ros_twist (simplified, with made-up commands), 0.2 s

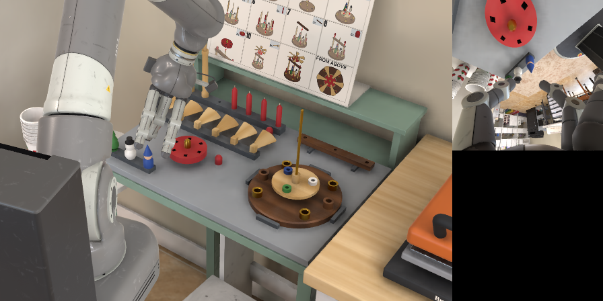R 598 136 140, -25 33 -91, -90 -42 9, 47, tips 0 -36 176, 30 124 157, 0 34 179, -30 125 157. Camera -658 -502 1095, 76 28 -59, 35 -94 2

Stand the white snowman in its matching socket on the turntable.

twist: {linear: {x: -0.004, y: 0.161, z: -0.073}, angular: {x: -0.01, y: 0.02, z: 0.12}}
gripper: {position: 0.048}
thumb: {thumb_x: 0.000, thumb_y: 0.000, thumb_z: 0.000}
index: {index_x: 0.000, index_y: 0.000, index_z: 0.000}
middle: {middle_x: 0.000, middle_y: 0.000, middle_z: 0.000}
ring: {ring_x: 0.000, ring_y: 0.000, ring_z: 0.000}
